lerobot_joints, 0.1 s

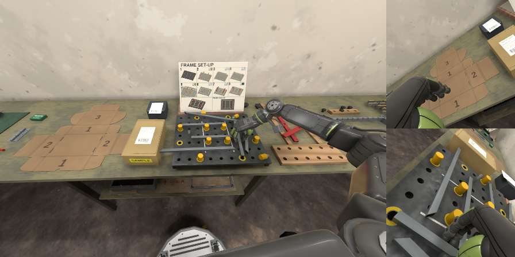R joints 70 63 -80 80 118 -64 -71, 486 -326 877, 1 0 -100, 24 97 0, 14, tips 15 31 124, 24 60 126, 6 61 125, -10 40 66, -21 40 59. L joints 74 108 -34 120 104 -86 20, 303 430 1179, 0 0 -100, -100 0 0, 96, tips 15 12 123, 21 -106 124, 4 -106 125, -13 -107 122, -28 -104 102. Torso joints 418. Base. Head -10 45. Camera 101 -14 1390, 70 -12 -71, -18 -98 0
{"right_j1.pos": 69.8, "right_j2.pos": 63.2, "right_j3.pos": -80.2, "right_j4.pos": 79.8, "right_j5.pos": 117.7, "right_j6.pos": -63.9, "right_j7.pos": -71.0, "right_grip.pos": 15, "right_thumb_x.pos": 15.3, "right_thumb_y.pos": 31.1, "right_thumb_z.pos": 124.3, "right_index_x.pos": 23.7, "right_index_y.pos": 59.7, "right_index_z.pos": 125.8, "right_middle_x.pos": 6.3, "right_middle_y.pos": 60.7, "right_middle_z.pos": 125.4, "right_ring_x.pos": -9.6, "right_ring_y.pos": 40.3, "right_ring_z.pos": 65.7, "right_little_x.pos": -21.0, "right_little_y.pos": 39.6, "right_little_z.pos": 59.5, "left_j1.pos": 73.8, "left_j2.pos": 107.5, "left_j3.pos": -34.3, "left_j4.pos": 120.4, "left_j5.pos": 103.9, "left_j6.pos": -86.2, "left_j7.pos": 19.6, "left_grip.pos": 100, "left_thumb_x.pos": 15.1, "left_thumb_y.pos": 12.0, "left_thumb_z.pos": 123.1, "left_index_x.pos": 21.1, "left_index_y.pos": -105.7, "left_index_z.pos": 124.2, "left_middle_x.pos": 4.0, "left_middle_y.pos": -106.2, "left_middle_z.pos": 125.3, "left_ring_x.pos": -12.5, "left_ring_y.pos": -106.9, "left_ring_z.pos": 121.5, "left_little_x.pos": -28.1, "left_little_y.pos": -104.4, "left_little_z.pos": 102.2, "t1.pos": 418.3, "forward.pos": 0.0, "left.pos": 0.0, "turn_left.pos": 0.0, "pan.pos": -10.1, "tilt.pos": 44.9}

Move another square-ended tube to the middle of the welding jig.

{"right_j1.pos": 69.8, "right_j2.pos": 63.2, "right_j3.pos": -80.2, "right_j4.pos": 79.8, "right_j5.pos": 117.7, "right_j6.pos": -63.9, "right_j7.pos": -71.0, "right_grip.pos": 0, "right_thumb_x.pos": 15.3, "right_thumb_y.pos": 32.5, "right_thumb_z.pos": 124.3, "right_index_x.pos": 23.7, "right_index_y.pos": 56.1, "right_index_z.pos": 125.4, "right_middle_x.pos": 6.3, "right_middle_y.pos": 55.6, "right_middle_z.pos": 125.4, "right_ring_x.pos": -9.7, "right_ring_y.pos": 40.4, "right_ring_z.pos": 65.5, "right_little_x.pos": -21.1, "right_little_y.pos": 39.5, "right_little_z.pos": 59.2, "left_j1.pos": 73.8, "left_j2.pos": 107.6, "left_j3.pos": -34.3, "left_j4.pos": 120.3, "left_j5.pos": 103.9, "left_j6.pos": -86.2, "left_j7.pos": 19.6, "left_grip.pos": 100, "left_thumb_x.pos": 15.0, "left_thumb_y.pos": 12.0, "left_thumb_z.pos": 123.1, "left_index_x.pos": 21.1, "left_index_y.pos": -105.6, "left_index_z.pos": 124.2, "left_middle_x.pos": 4.0, "left_middle_y.pos": -106.2, "left_middle_z.pos": 125.3, "left_ring_x.pos": -12.6, "left_ring_y.pos": -106.9, "left_ring_z.pos": 121.5, "left_little_x.pos": -28.2, "left_little_y.pos": -104.3, "left_little_z.pos": 102.2, "t1.pos": 418.3, "forward.pos": 0.0, "left.pos": -0.2, "turn_left.pos": 0.0, "pan.pos": -10.0, "tilt.pos": 44.9}
